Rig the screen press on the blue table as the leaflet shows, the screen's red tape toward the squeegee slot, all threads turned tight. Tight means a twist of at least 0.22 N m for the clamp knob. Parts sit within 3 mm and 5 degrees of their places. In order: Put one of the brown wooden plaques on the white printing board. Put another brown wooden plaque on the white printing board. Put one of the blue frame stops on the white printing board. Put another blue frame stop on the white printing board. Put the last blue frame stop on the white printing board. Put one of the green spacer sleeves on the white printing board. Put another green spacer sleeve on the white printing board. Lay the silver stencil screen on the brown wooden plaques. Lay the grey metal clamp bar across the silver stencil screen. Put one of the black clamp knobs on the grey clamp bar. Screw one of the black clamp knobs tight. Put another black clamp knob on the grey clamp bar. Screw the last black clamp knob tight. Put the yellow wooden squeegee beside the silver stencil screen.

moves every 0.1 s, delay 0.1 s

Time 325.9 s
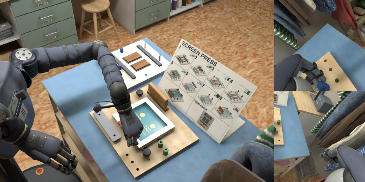C547 R440685354500600500599500484096t515488623i521606624m504606625r487607622l472604602e395668286 L492749415501600500451501587012t515467624i524440626m506440625r490459558l479460553e455708512

L500493553500498501500t500491497l500499499e470490538
L501495553500498501500i499506498m500504498
L503496553500498500500t500492498r500498499l500499499
L504497553501498500500i499505498
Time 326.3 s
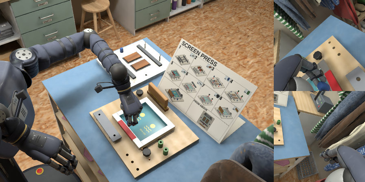C547 R440685354500600500599500484096t515488623i521606624m504606625r487607622l472604602e395668286 L492745441501600499449501586013t515468624i524440625m506440625r490459556l478459552e439704533

L505497553501498501500t501490497
L506498553500498501500
L507499553500498500500
L507500553500498500500t501489497i499506498m500505498
